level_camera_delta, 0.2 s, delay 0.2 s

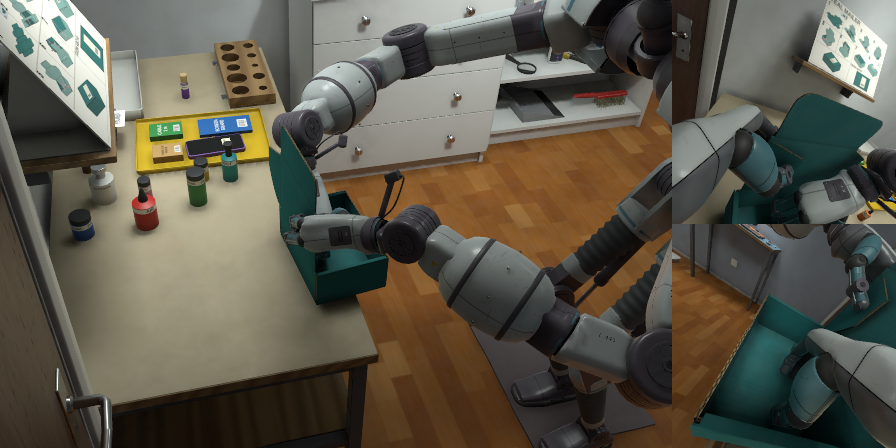R -15 1090 1190, 0 100 0, 20 0 -98, 55, tips 20 19 153, 30 93 154, 5 95 154. L -30 934 1080, -31 54 78, 93 0 37, 5, tips 23 -43 150, 30 -68 152, 6 -69 151. Base. Camera 1913, 2 66 76, 100 -2 0

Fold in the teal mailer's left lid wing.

R500516501500500500497t501504500i500501501m500499500 L498501499500500500495t500489498i498515495m500507500 B500500500
